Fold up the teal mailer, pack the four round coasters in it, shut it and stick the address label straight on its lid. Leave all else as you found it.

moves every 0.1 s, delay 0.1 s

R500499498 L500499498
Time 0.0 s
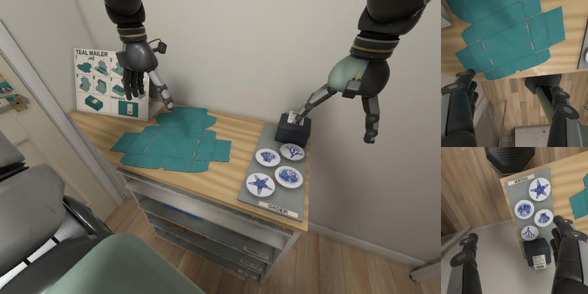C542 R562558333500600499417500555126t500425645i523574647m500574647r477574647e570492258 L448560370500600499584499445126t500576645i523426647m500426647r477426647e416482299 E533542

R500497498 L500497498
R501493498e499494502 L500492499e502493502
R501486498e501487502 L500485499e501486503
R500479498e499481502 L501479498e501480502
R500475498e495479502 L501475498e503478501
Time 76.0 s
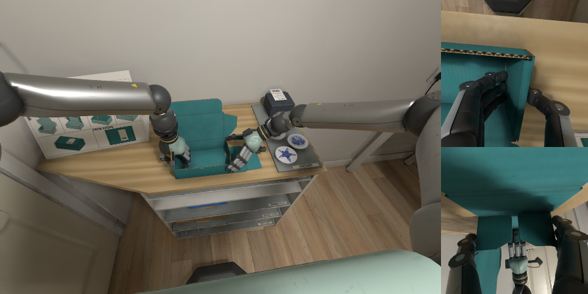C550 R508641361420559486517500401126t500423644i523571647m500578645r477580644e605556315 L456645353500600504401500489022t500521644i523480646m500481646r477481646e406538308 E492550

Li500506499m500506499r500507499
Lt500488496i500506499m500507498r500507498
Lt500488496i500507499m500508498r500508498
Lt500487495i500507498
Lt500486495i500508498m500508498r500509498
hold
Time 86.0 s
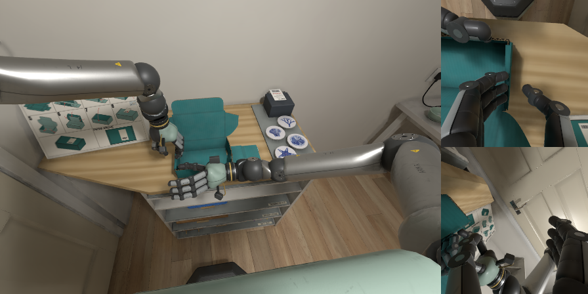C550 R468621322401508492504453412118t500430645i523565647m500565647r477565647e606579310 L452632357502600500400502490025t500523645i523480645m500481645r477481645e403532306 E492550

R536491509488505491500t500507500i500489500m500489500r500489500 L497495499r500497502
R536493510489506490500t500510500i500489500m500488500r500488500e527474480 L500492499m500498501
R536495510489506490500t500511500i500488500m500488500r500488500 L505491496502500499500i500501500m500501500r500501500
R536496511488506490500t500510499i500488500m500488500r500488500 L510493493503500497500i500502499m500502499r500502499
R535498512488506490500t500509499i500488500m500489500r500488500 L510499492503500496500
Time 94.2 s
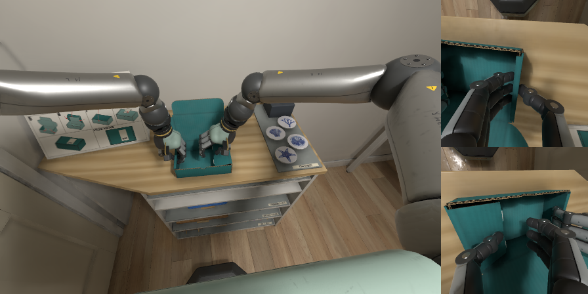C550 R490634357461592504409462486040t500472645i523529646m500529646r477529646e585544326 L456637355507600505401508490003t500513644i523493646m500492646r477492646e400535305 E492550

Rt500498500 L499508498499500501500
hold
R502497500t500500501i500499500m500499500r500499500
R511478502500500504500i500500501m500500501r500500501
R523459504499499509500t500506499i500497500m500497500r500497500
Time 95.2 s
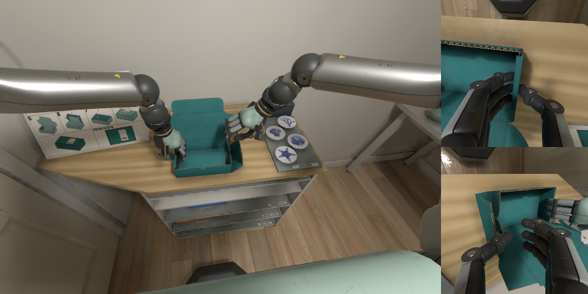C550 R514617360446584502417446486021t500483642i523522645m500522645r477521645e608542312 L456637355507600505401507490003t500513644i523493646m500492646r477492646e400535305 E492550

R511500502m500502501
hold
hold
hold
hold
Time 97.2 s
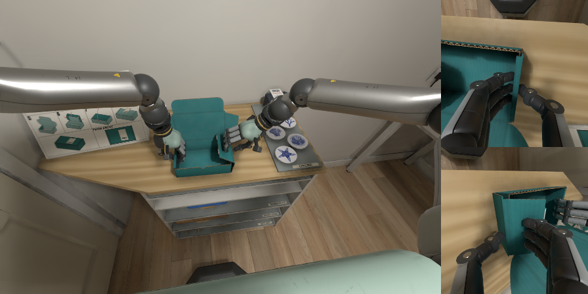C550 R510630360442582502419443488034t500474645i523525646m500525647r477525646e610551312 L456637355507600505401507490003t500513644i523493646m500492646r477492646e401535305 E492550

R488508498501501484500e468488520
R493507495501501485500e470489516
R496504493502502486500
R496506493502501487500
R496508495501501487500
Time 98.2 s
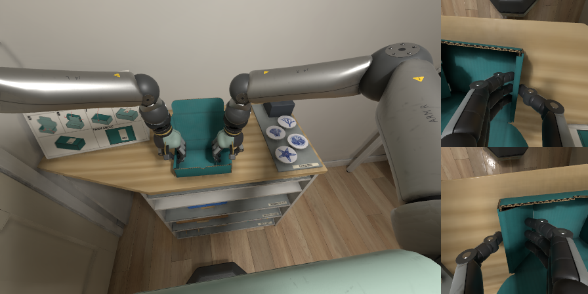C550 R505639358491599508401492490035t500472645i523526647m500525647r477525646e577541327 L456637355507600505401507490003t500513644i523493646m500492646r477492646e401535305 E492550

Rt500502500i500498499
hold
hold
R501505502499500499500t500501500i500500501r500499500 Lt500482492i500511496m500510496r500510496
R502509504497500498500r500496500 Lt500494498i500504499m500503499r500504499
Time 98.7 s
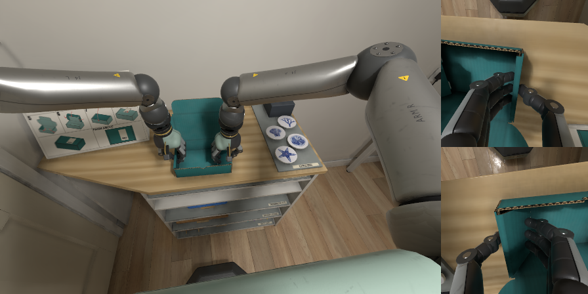C550 R505641358496600509400497491035t500473645i523526646m500525647r477525646e572541329 L456637355507600505401507490003t500513644i523493646m500492646r477492646e401535305 E492550

R503510505496500497500t500499500i500501500 Lt500501500i500499500m500499500r500499500
R503509504497500497500t500501500i500499500m500499500r500501500 L498505498
R503507502t500506498i500496499m500497499r500499499 L498486500499501500500t500501500
R504503500 L498465502501503500500t500501500i500500499m500500499r500500499
R504500499t500505499r500497500 L501465496505508497500t500503500i500498499m500498499r500498499
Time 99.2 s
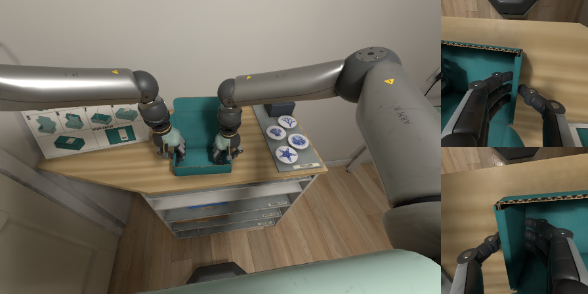C550 R506645359500600504400500491032t500475644i523525647m500525646r477524646e568543328 L456633354507600504401507491008t500515644i523490647m500489647r477489647e401533304 E492550

R505501498r500498500 L503478490509514495500t500507500i500493499m500493499r500493499
R505503499m500497500 L504486488512516494500t500511501i500489499m500488499r500488499e474494482
R505504500 L505491488512516493500t500514501i500487498m500485498r500483499e473498481
L508493489512516492500t500514501i500485498m500485499r500486500
Rt500503500i500497500m500497500r500497500 L510495489512517491500t500514500m500488500r500489500
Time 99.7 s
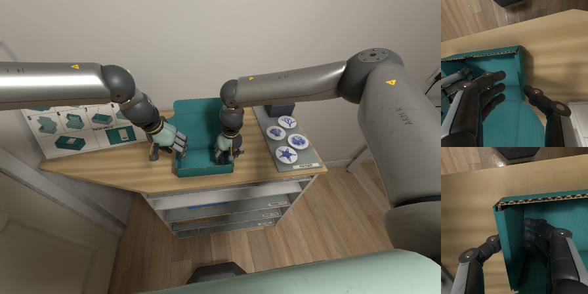C550 R508646360500600504400500491027t500478644i523524646m500523646r477523646e570543329 L458624350521596519403517520034t500526645i523474646m500474646r477474646e389528296 E492550

Rt500504499m500496499r500496499 L511495490512516491500t500514500i500491501m500490501r500491501
Rt500505499i500496500 L512496490513516490500t500514500i500492501m500491501r500490501
Rt500506498i500496499m500495499r500496499 L513497490513515489500t500514500i500491501m500490500r500489500
R501499500t500507498i500496499r500496499 L514497490512514489500t500513500i500489500m500489500r500488500
R503499504t500508498i500496499r500495500 L515498491512514489500t500513500i500488500m500488500r500488500
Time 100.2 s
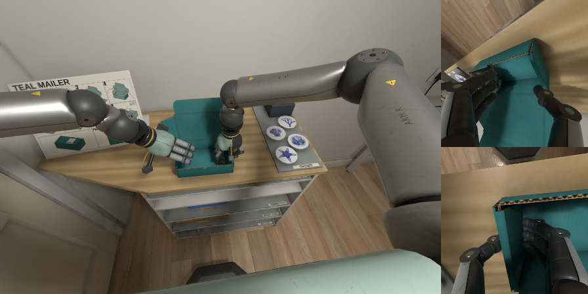C550 R508646360500600504400500491024t500480644i523521646m500521646r477521646e570543329 L465622346545584530418525552068t500545645i523459647m500459646r477459647e375535285 E492550

R506499509500499500500t500509497i500495499m500495499 L517498492512514488500t500513500i500488500m500488500r500488500
R508500512t500509497m500494499r500494499 L519499493512513487500t500513500i500489500m500488500r500488500e489519489
R507500511500499500500t500510496i500494498m500493498r500493498 L521499494512512486500t500509500i500492500m500492500e492521492
R507500511t500511496r500493498 L523500495512511485500t500504500e494525495
R507499511500499500500t500512496i500494498m500493498r500493498 L525501496511510484500t500500499
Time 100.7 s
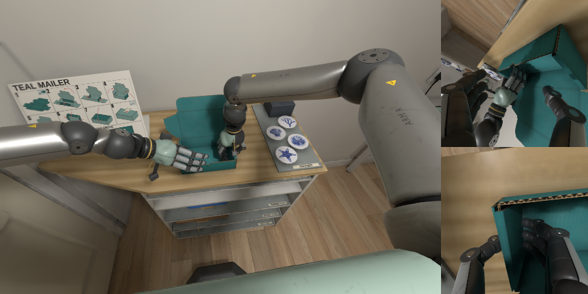C550 R511646365499600504401500490022t500480644i523520646m500520646r477520646e570543329 L476621342571562532441528576100t500561645i523443647m500443647r477443647e368546278 E492550

R508499512 L529501498509509482500t500499500
R508500512500499500500t500514495i500493498m500492498r500492498 L533502500508507481500
R507500511 L536502501506504479500
R506499510t500515494i500492498m500491498r500491497e493499501 L537502503504502479500
R504499506 L539504504501500479500
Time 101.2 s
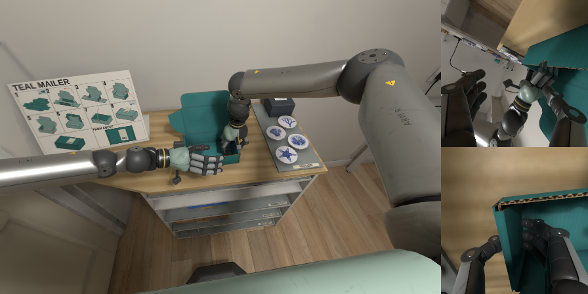C550 R514646372499600503401499488021t500481644i523520646m500520646r477520646e570544329 L494621342591529529462534586100t500560645i523442647m500442647r477442647e371563281 E492550

R502500501t500517493i500491498m500490497r500489497 L537503505499498481500
L524502503499498488500
Rt500518492i500491497m500489497 L508500500
Rt500519492i500491497r500489497
Rt500519492i500491497m500489497r500489497
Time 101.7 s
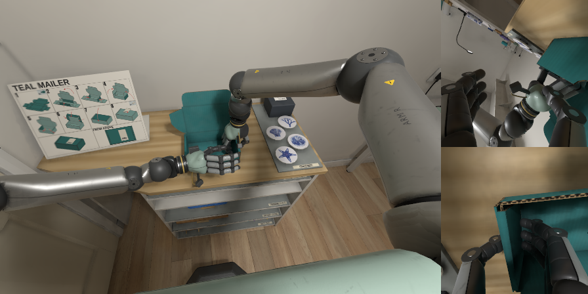C550 R515646373499600503401499488017t500483643i523517646m500517646r477518646e569543329 L506622344595508530469542585100t500560645i523442647m500442647r477442647e380579286 E492550

R500499499t500519491i500490497
Rt500519491i500490497m500489496r500489496
R501499499t500519491i500490497m500489496r500489496 L501499500
R501498499 L502499500e503498504
Rt500515493i500491497m500490497r500489497
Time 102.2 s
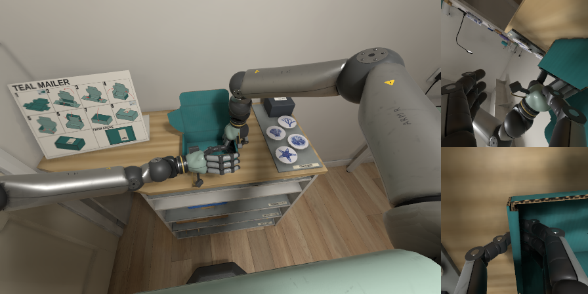C550 R515646373499600503401499488004t500491641i523513645m500513645r477513645e570543329 L507622344595508530469542585100t500560645i523442647m500442647r477442647e380579286 E492550

R501499499
Ri500490497m500489496
Rt500516492m500489496r500488496
L508500498
R500501499 L521501498500501500500
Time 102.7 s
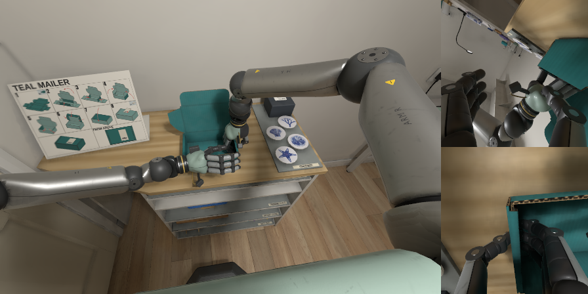C550 R515646373499600503401499488004t500490642i523512645m500512645r477512645e570543329 L507622344595508530469542585100t500560645i523442647m500442647r477442647e380579287 E492550

R501502499 L529503502
L527507510
L519511510
L507514504
L501515499e507507502
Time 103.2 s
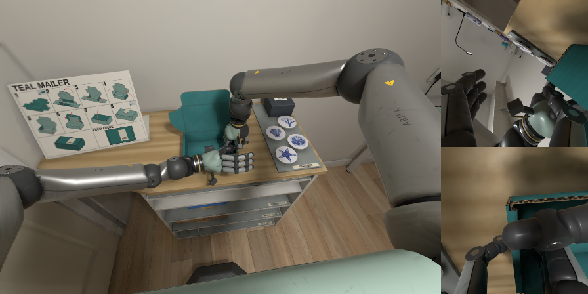C550 R515646373499600503401499488004t500490642i523512645m500512645r477512645e569543329 L519626347595508529470542586100t500560645i523442647m500442647r477442647e390584293 E492550

L499517498500500500500
Rt500517492i500490496m500489496r500488495 L500519497t500502499
L500518496t500505499
R499499499500499500500 Lt500508499
Lt500510499
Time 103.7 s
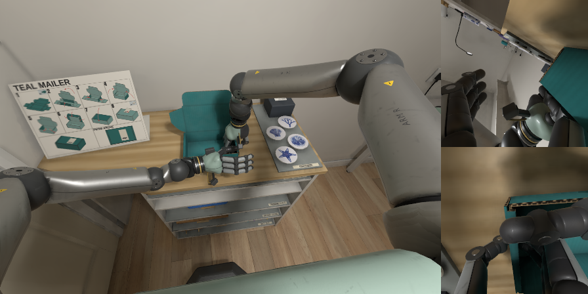C550 R516646373499600504401500488004t500490642i523512645m500512646r477511646e570544329 L519628349595505530470538588093t500553646i523442647m500442647r477442647e392586294 E492550

Lt500511498
Rt500509496i500495498m500494498r500494498 Lt500512498
R499498500500501500500t500500499i500499500m500499500r500500501 Lt500513498
R499497500t500499500i500501500m500501500r500501500 Lt500514497
R498497501500501500500 Lt500515497
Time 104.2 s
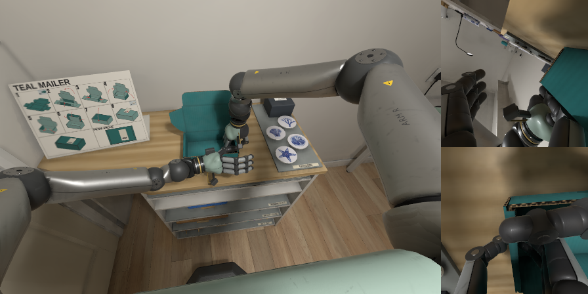C550 R515646374500600504401500488006t500488643i523512646m500512646r477512647e569544330 L519628349595505530470537588094t500554646i523442647m500442647r477442647e392586294 E492550

R499488501t500500499i500501500m500501500r500501499 Lt500515497
R500474501i500502500m500502500r500502500 Lt500516497
R500464501t500497499i500505500m500506500r500506500
R500461500t500493500i500506500m500507500r500507500 Lt500517496
R503469501499500500500t500491502i500506501r500506501 Lt500517496
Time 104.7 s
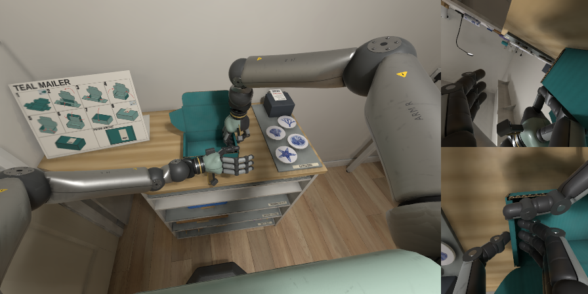C550 R515634374499600504401500489014t500484643i523515646m500516646r477516646e570538329 L519628348595505530470537588096t500556645i523442647m500442647r477442647e392586294 E492550

R509485502497500499500t500493502m500504501e499489498 Lt500518496
R512497503497500499500t500496502 Lt500517496
R512504503t500499501r500501500 Lt500518496
R509510502498500500500i500501500
R504514501499500500500r500501500 Lt500518495
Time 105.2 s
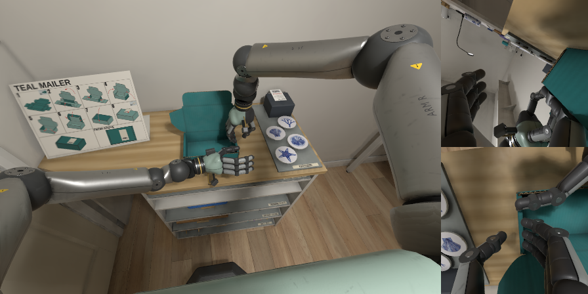C550 R519630375500600501401500489026t500477645i523520646m500521647r477520647e572534328 L520629348595505529471537588098t500558645i523442647m500442647r477442647e393587294 E492550

R501513501 Lt500518495
hold
Ri500502501m500502501 Lt500518495
hold
Ri500503502r500502501
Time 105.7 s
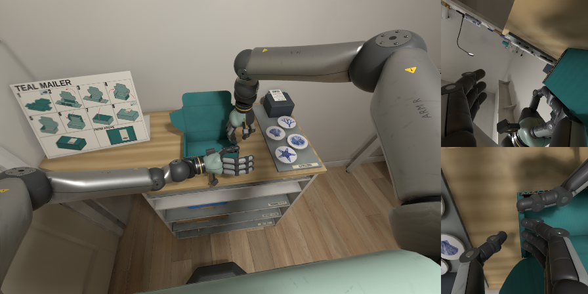C550 R519632376499600500401499489024t500478645i523519645m500519646r477520646e572536329 L520629349595505529471537588099t500559645i523442647m500442647r477442647e393587295 E492550

R502510501m500503501 Lt500502500i500503500m500503500r500502500
R502513500i500504502r500503501 Lt500495500i500506500m500507500r500506500
R503514501m500504502 L497509497t500491500i500509500m500510500r500509500
R503514501i500505503 L497496490493501502500t500492500i500511500m500511500r500511500
R504514501i500506503r500504502 L492484485494502504500t500493500i500511500m500511500r500511500
Rm500505503r500505502 L486475488497502504500t500494500i500511500m500511500r500511500
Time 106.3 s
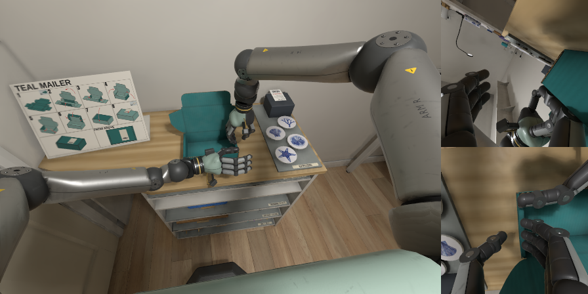C550 R519632376498600500401498489024t500478645i523519645m500519645r477519645e572536329 L518629347595508529470538587083t500552645i523450647m500451647r477450647e391585294 E492550

R504511500i500507504m500506503 L480477492500502506500t500494500i500511500m500512500r500511500
R503506500r500505503 L476482494501502508500t500493500i500512500m500512500r500512500e477467492
R503501500 L473485495502503509500t500492500i500512500m500512500r500512500
R502496500i500506503m500505502r500504502 L471487495502504510500t500491500i500512500m500512500r500512500
R502489494504500499500 L470490495502504510500t500490500i500512500m500511500r500512500
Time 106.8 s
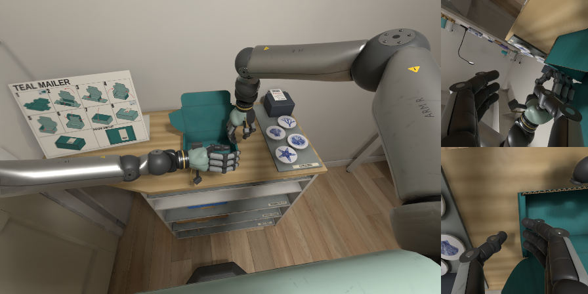C550 R520631375499600499401499489027t500478645i523522647m500522647r477522647e572535328 L506618342594520526468534589058t500543645i523467647m500468647r477467647e378569289 E492550

R505481484508500500500i500501500m500498499r500499499 L469492496503503510500t500489500i500506500m500505500r500506500
R507482481508500501500i500497498r500497498 L477494495503503508500t500488500i500505500m500504500r500506500
R505491489505500501500i500495497m500496498 L491497497t500488500
Rr500498499 Lt500497499i500504499m500503499r500504499
R500501501i500498499 Lt500490497i500507498m500507498r500507498
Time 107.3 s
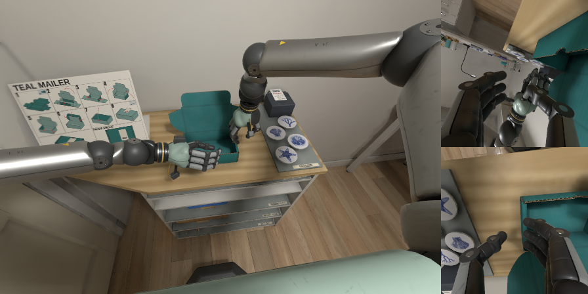C550 R522624370499600509401500489027t500478645i523523647m500523647r477522647e581531325 L493614340592533522469525591033t500529645i523478647m500478647r477478647e370558282 E492550

L500500500t500497500i500501500m500501500r500500499
R499499497 L499499497t500496499i500501500m500501500r500501500
R498499495 L498499494t500490497i500503499m500503499r500503499 B502498500
R497499493 L497499493t500499501i500498501m500498501r500498501 B505495500
R495500492e495497501 L495500493i500497501e497497496 B507493500
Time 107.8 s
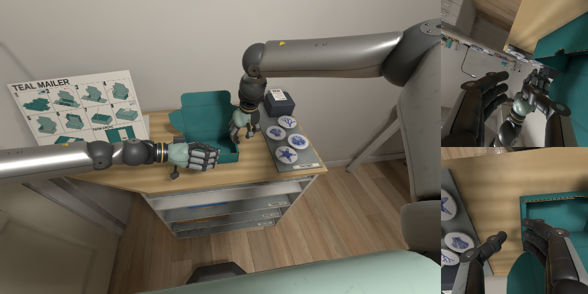C550 R521625369499600509401500489026t500478645i523521646m500521646r477521647e582531324 L493614339592533522469526591023t500522644i523482646m500482646r477482646e370558281 E492550

R495501491 L495501492t500504502 B509492500
R493500489 L494500489i500498500m500498500 B509491500
R492500488 L493500488 B509490500
R493499488 L493499488 B509491500
R495499489 L494499489 B508492500
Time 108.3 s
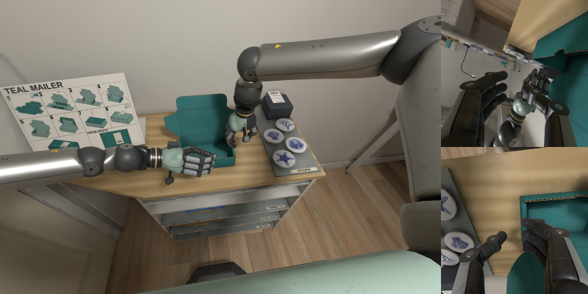C550 R517625364499600509401500489026t500478645i523521646m500521646r477521647e580530324 L489615334592533522469526591025t500522645i523479647m500479647r477480647e367557276 E492550

R496500493 L495500493 B506494500
R497499495 L498500495 B504496500
R499499497
hold
hold
